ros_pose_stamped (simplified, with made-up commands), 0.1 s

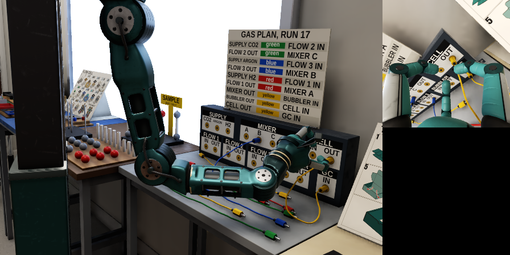R 595 -46 168, 92 37 -15, -7 -22 -97, 34, tips 0 -25 136, 22 13 136, -22 13 136. Base. Camera -50 -882 456, 31 93 -22, 95 -31 3
pose: {position: {x: 0.5955, y: -0.0461, z: 0.1678}, orientation: {x: -0.665, y: 0.367, z: -0.411, w: 0.504}}
gripper: {position: 0.0341}
thumb: {thumb_x: 0.0000, thumb_y: -0.0253, thumb_z: 0.1361}
index: {index_x: 0.0221, index_y: 0.0127, index_z: 0.1364}
middle: {middle_x: -0.0218, middle_y: 0.0126, middle_z: 0.1362}
base: {forward: 0.0000, left: 0.0000, turn_left: 0.000}

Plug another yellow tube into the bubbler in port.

pose: {position: {x: 0.5805, y: -0.0318, z: 0.1839}, orientation: {x: -0.736, y: 0.329, z: -0.413, w: 0.424}}
gripper: {position: 0.0344}
thumb: {thumb_x: 0.0000, thumb_y: -0.0247, thumb_z: 0.1364}
index: {index_x: 0.0218, index_y: 0.0124, index_z: 0.1362}
middle: {middle_x: -0.0225, middle_y: 0.0133, middle_z: 0.1358}
base: {forward: 0.0001, left: 0.0000, turn_left: 0.000}
